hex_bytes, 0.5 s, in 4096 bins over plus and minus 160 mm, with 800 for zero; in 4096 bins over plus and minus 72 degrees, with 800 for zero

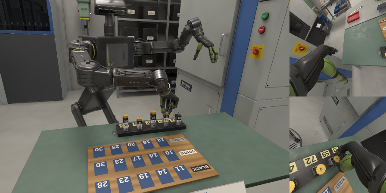R 120 383 824, 0 100 0, 62 1 79, 19, tips 14 31 123, 24 64 125, 6 65 125, -10 41 57, -21 41 52. L 353 143 1060, 0 100 0, -71 0 70, 96, tips 15 12 123, 21 -106 124, 4 -106 125, -13 -107 122, -28 -104 102. Base. Camera 480, 1 34 94, 100 -3 0

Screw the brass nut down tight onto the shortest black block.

80480580A8097FCC86F6E7FB7C881E80682080F7F881A8187FA8177E87FC80C7F67FC801801800800800000800800800800800800800800800800800800800800800800800800
